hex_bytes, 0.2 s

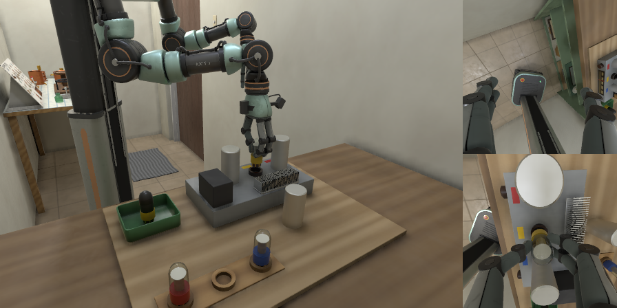R 70 298 683, 3 100 -6, 51 -7 -86, 20, tips 0 -19 144, 12 19 146, -12 17 145. L 72 214 1186, 4 94 -33, 11 -34 -94, 126, tips 0 75 145, 12 -74 147, -12 -74 147. Base. Camera 427, 1 41 91, 100 -2 0

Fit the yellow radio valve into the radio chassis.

7FB7FF867800800800F77800800800800800800800800800800800800800800800000800800800800800800800800800800800800
